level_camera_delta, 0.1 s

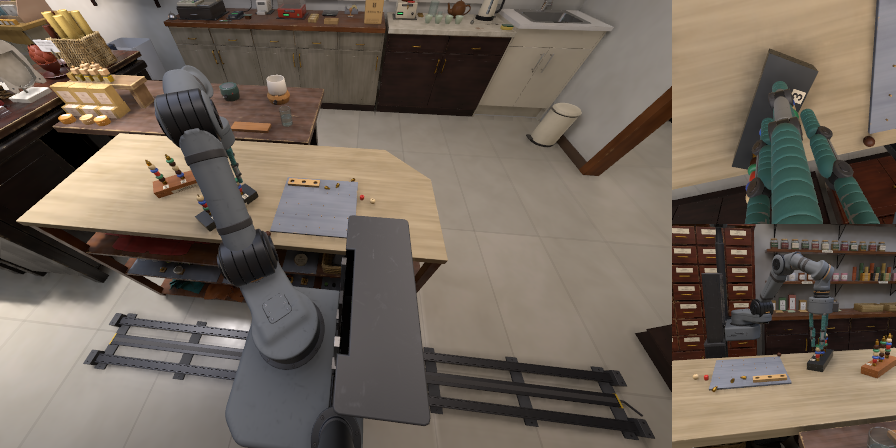R -364 551 615, 0 100 0, 91 0 41, 36. Camera 661, 0 81 59, 100 0 0

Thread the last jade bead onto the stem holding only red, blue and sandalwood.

R500500500500500500503
